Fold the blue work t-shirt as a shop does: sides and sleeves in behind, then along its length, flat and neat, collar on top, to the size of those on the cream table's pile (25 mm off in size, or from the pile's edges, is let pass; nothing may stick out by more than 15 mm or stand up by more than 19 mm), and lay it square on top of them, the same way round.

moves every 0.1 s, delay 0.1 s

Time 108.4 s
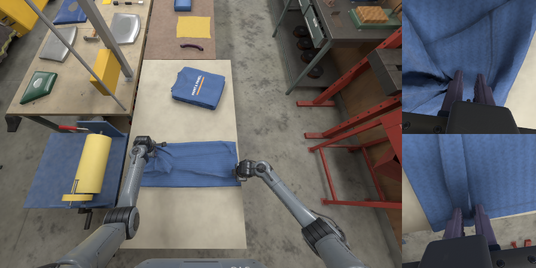C569 R555741278500600500500500600020e598642218 L430740310500600500500500600020e436647228 E500569

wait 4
R500496500500500500540 L501495501500500500540
R500490501 L502488501
R500483502 L504482501
R500478503 L505477501
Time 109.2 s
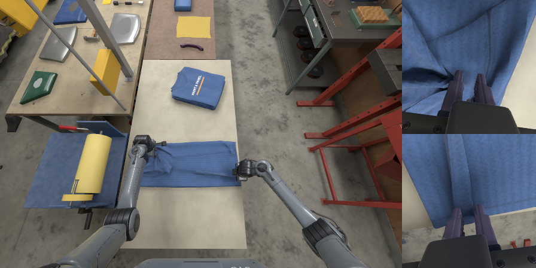C569 R555738279500600500500500600028e598642218 L430736310500600500500500600020e437648227 E500569

R499475504500500501500 L507474500
R499474506 L509473498499500499500
R500474507 L510474494
R500474508e488505503 L511475492
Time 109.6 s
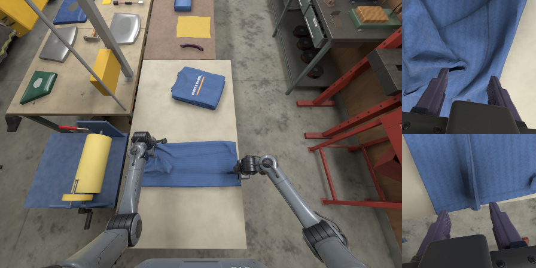C569 R555727280499600500500500600060e598642217 L434725310501600500500500600060e438649223 E500569

R501475508 L512478488
R499478510500500500500e502496520 L513480487
R498477513e529477543 L514480486
R501477512e539466551 L515481485
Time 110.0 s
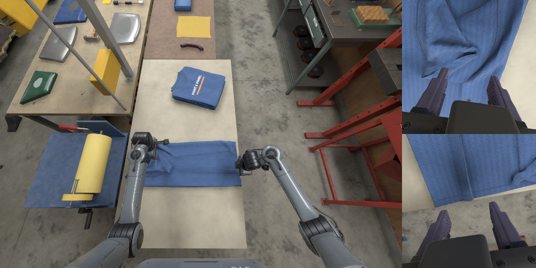C569 R554716285499600501500499600060e595643221 L439715305501600500500500600060e440650216 E500569

R504482508e529469540 L514485485500500500500
R502489504e516479526 L509490487
R500493502499500500500e507488514 L504494492
Re502495506 L502497497
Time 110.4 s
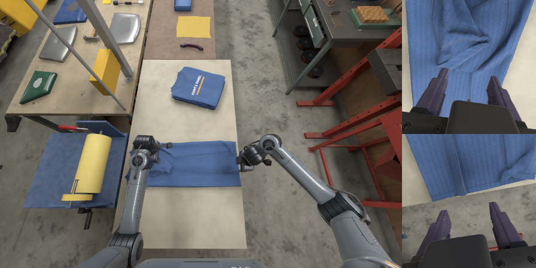C569 R555709288500600501500499600060e608631238 L444708299500600500500500600060e441650209 E500569

hold
hold
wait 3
R500500501 L500500501
hold
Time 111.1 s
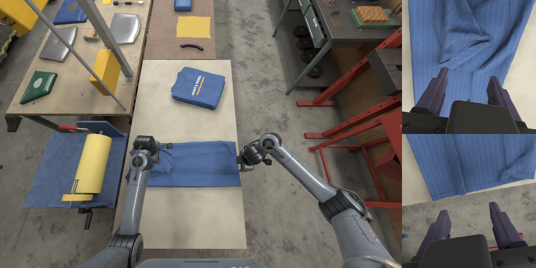C569 R555708288500600500500500600060e608630239 L445708298501600500500500600060e441650208 E500569

hold
hold
L499502494
L498503488
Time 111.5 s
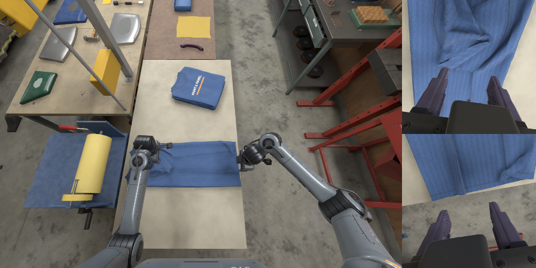C569 R555708288500600500500500600060e608630239 L445708299501600500500500600060e441650208 E500569

L497505482
L496505478
L496506476500500501500
L496506477
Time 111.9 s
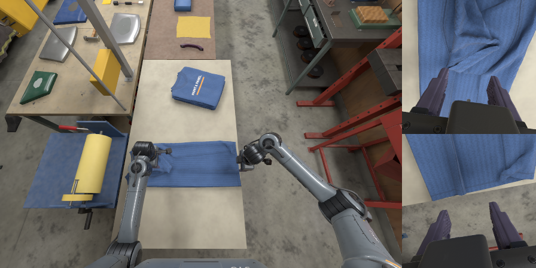C569 R555708288500600500500500600060e608630239 L443710291501600500500500600060e441650201 E500569

L497504481
L498503486
L499502492
hold
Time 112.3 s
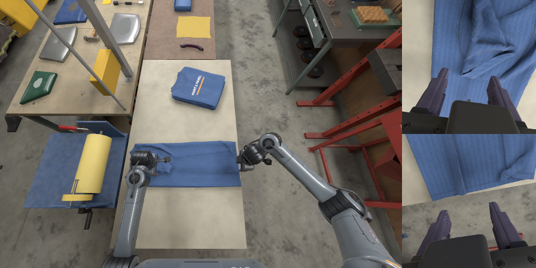C569 R555708288500600500500500600060e608630239 L442712283500600500500500600060e440649193 E500569

hold
hold
L499500503500502500515
L498501506500505500500
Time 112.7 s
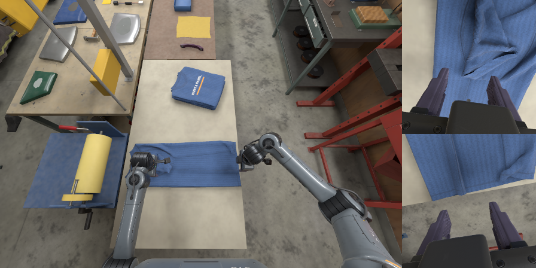C569 R555708288500600500500500600060e608630239 L442712282500600500501500600060e440649192 E500569

L496502510500508500500
L494503512500511500500
L494503515500513500500
L494503516500514500500
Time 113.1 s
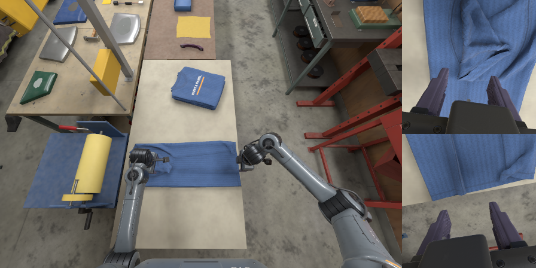C569 R555708288500600500500500600060e608630239 L440713287500600500515500599060e440650196 E500569

L493503516501515500500
L493504515500515500500
L494505515500515500500
L494505515500515500500
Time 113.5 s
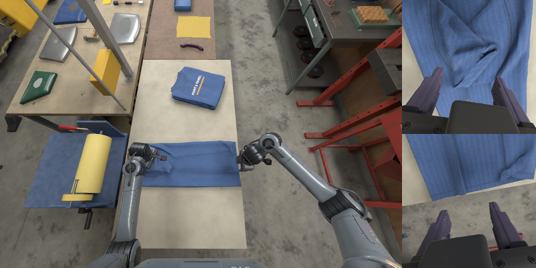C569 R555708288500600500500500600060e608630239 L437715294500600500537500593075e440650203 E500569

L494506514500515500500
L494506514500514500500
L494505514500514500500
L494505513500515500500e492499517
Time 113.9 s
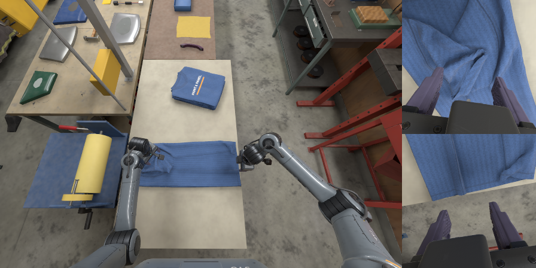C569 R555708288500600500500500600060e608630239 L434718300500600500557500582075e438650210 E500569

L494506513501515500500e490498516
L494506513501515500500
L496507511500515500500
L496507511500514500500
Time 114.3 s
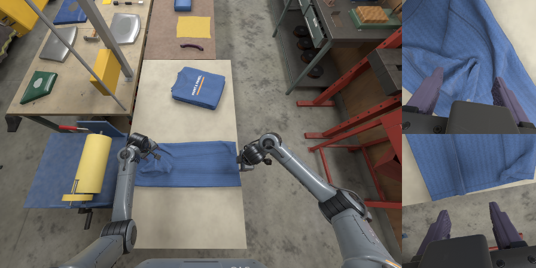C569 R555708288500600500500500600060e608630239 L432720306500600501575500567075e435649218 E500569

L495507512500515500500
L495507512500515500500
L495507512500515500500
L495508511500516499500
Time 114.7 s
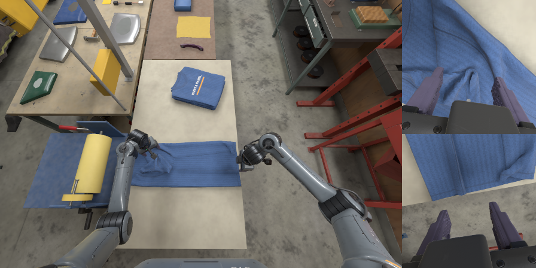C569 R555708288500600500500500600060e608630239 L430724311500600500588500548075e431648224 E500569

L495508511500516500500
L495508511500515500500
L496510510500515500500
L497511509500516500500
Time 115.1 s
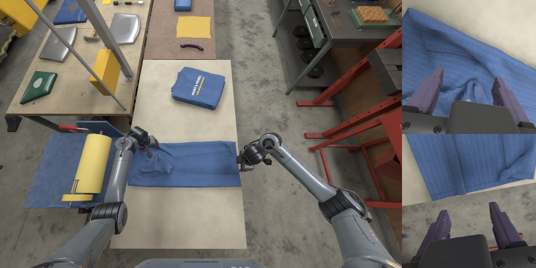C569 R555708288500600500500500600060e608630239 L427728316500600500597500525075e426645232 E500569

L498512507500516500500
L498512506500515500500
L498514504500510500500
L499515503501504500500
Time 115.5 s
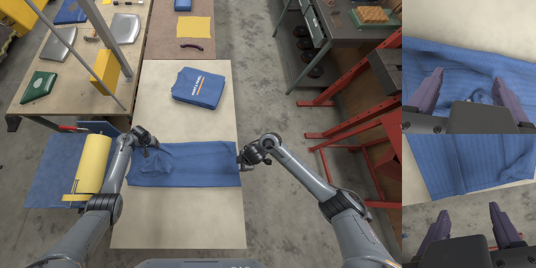C569 R555708288500600500500500600060e608630239 L426733319500600500600500502075e423642239 E500569

L501513501
L500509501500500500500
L500506502
L501504503
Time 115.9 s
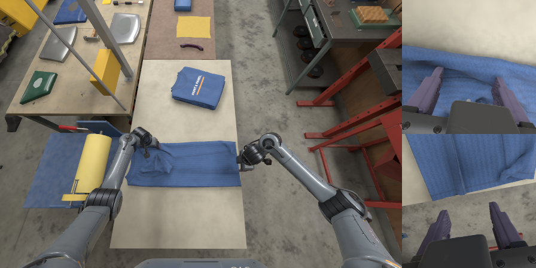C569 R555708288500600500500500600060e608630239 L426738320500600500600500500075e422640243 E500569

L501504504
L500505505
L500505505
L500505505
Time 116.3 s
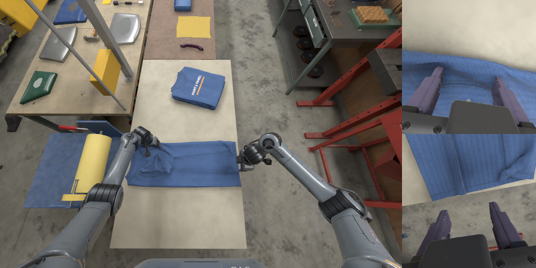C569 R555708288500600500500500600060e608630239 L426740322500600500600500500075e423638246 E500569

L500505504
L500503503
hold
hold
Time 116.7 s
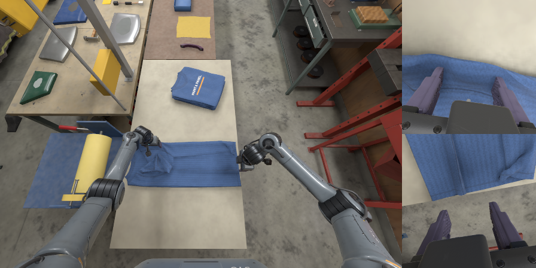C569 R555708288500600500500500600060e608630239 L427742323500600500600500500075e425636250 E500569

L501496500
L503490500
L506484497
L507480494
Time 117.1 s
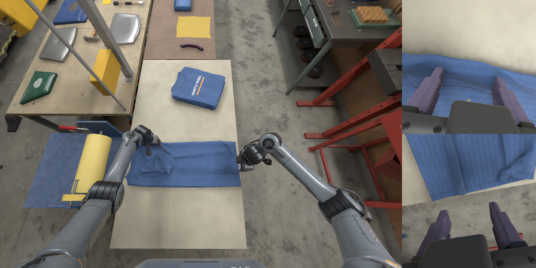C569 R555708288500600500500500600060e608630239 L428739323500600500600500500075e424637248 E500569

L507479492
L506480490
L506482486
L505483482
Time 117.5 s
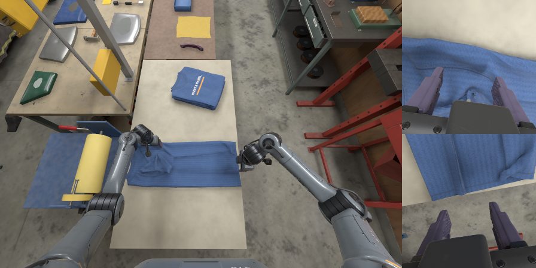C569 R555708288500600500500500600060e608630239 L431730319500600501600500500075e424642239 E500569

L504485479
L503487478
L503490481
L502494486e503504488
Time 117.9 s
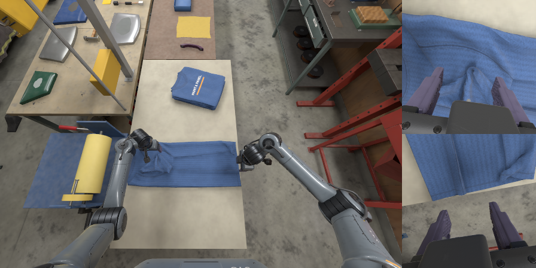C569 R555708288500600500500500600060e608630239 L432723310500600501600500500075e426646228 E500569

L501497493
hold
hold
hold
L501504500500500500485
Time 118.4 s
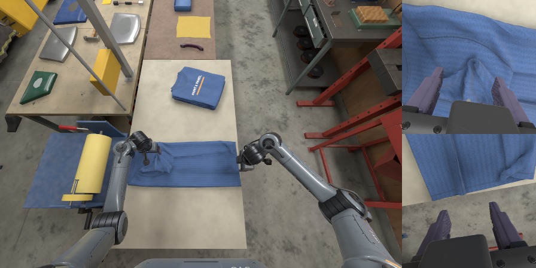C569 R555708288500600500500500600060e608630239 L432722307500600500600500500075e427647224 E500569

L503507499
L505512498
L506516498
L505517498500501499500
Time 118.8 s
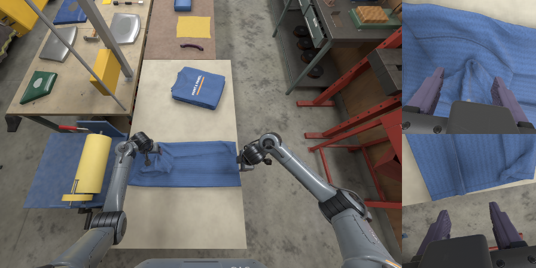C569 R555708288500600500500500600060e608629239 L434725307500600500600500500065e426647225 E500569

L504517498
L504517499
L503517500
L501517500
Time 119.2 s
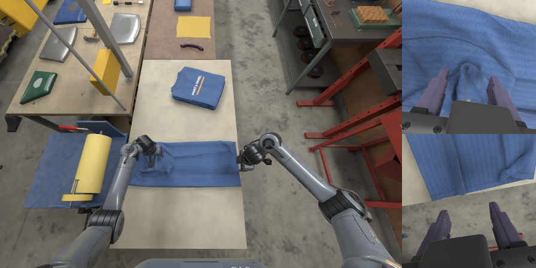C569 R555708288500600500500500600060e608629239 L436733306500600500600500499060e424646226 E500569

L499517500
L500514499
L500508500
L500504500
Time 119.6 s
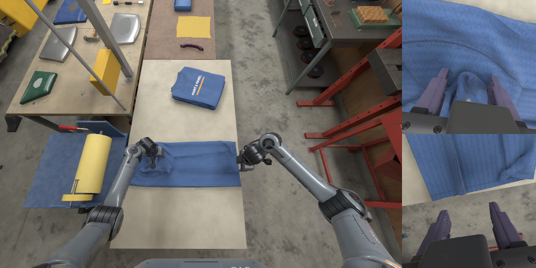C569 R555708288500600500500500600060e608630239 L436740306500600500600500499060e423645229 E500569

hold
hold
hold
hold
L499499499500500500490
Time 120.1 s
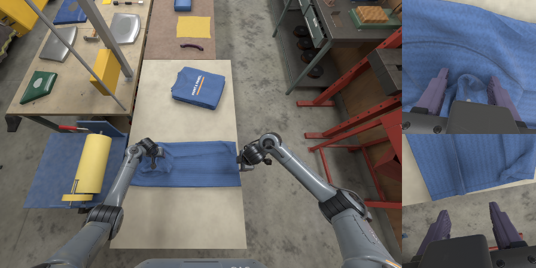C569 R555708288500600500500500600060e608630239 L436741306500600500600500500060e423645229 E500569

L498498498500500500490
L496498497500500500490
L495498497
L496498497500500501490
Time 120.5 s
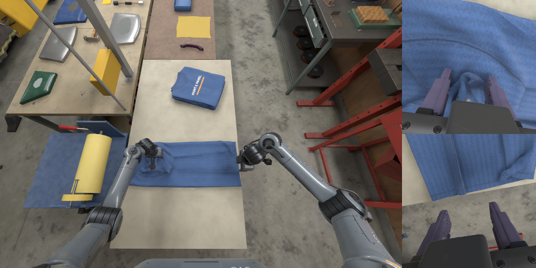C569 R555708288500600500500500600060e608630239 L435740305500600500600500499050e422646228 E500569

L497498497500500501490
L498499498500500500490
L499500500500500500490
hold
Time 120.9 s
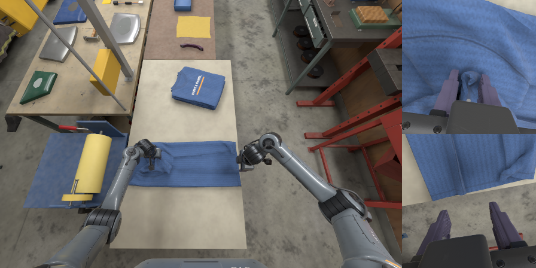C569 R555708288500600500500500600060e608629239 L434740304500600500600500499030e422646226 E500569

L500499500500500500490
hold
hold
hold
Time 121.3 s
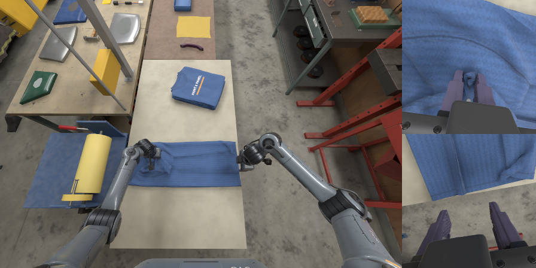C569 R555708288500600500500500600060e608629239 L434739304500600500600500499020e422646226 E500569

L500500500500500500490
L500500500500500500490
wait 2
L500500500500500500495
L500500500500500500495
L500500500500500500495
